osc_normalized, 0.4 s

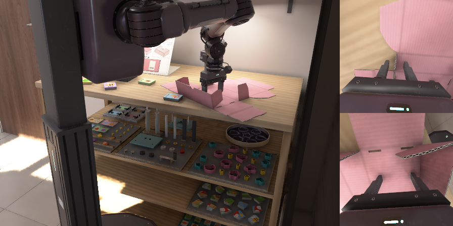R 511 -35 15, 0 0 -100, -100 -1 0, 79. L 638 113 47, 0 0 -100, 1 -100 0, 40. Base. Camera -398 -963 506, 54 74 -40, 81 -59 0

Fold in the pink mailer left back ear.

[0.004, 0.000, -0.002, 0.000, 0.000, 0.000, -0.45, 0.005, 0.007, -0.006, 0.000, 0.000, 0.000, 0.27, 0.000, 0.000, 0.000]
